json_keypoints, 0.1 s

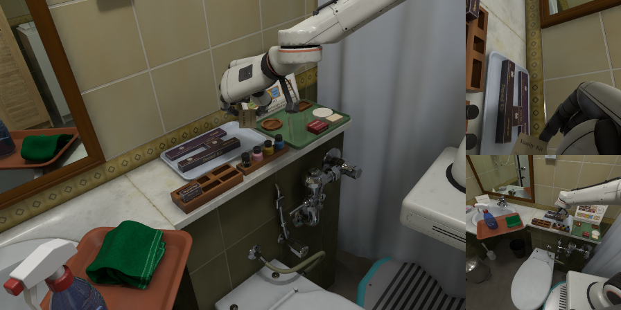R 589 256 131, 38 -47 -80, 80 60 4, 26, tips 21 34 177, 21 98 178, 9 64 89, -14 61 80, -31 59 72. Base. Camera -34 878 577, 63 -55 -55, -71 -69 -12
{"arm": {"points": [543.2, 312.0, 226.7, 570.9, 242.4, 130.2, 607.4, 269.5, 131.8], "thumb": [21.2, 34.3, 176.7], "index": [21.1, 98.0, 178.0], "middle": [9.3, 64.3, 88.9], "ring": [-14.1, 60.9, 79.8], "little": [-31.1, 59.4, 72.2]}, "base": [0.0, 0.0, 0.000]}

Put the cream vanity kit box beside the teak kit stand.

{"arm": {"points": [526.3, 344.7, 219.9, 575.3, 276.1, 133.1, 597.6, 296.8, 134.7], "thumb": [22.4, 45.2, 174.8], "index": [22.5, 87.2, 176.1], "middle": [9.3, 64.4, 88.9], "ring": [-14.3, 61.3, 79.5], "little": [-30.6, 59.4, 72.2]}, "base": [-0.2, 0.0, 0.000]}
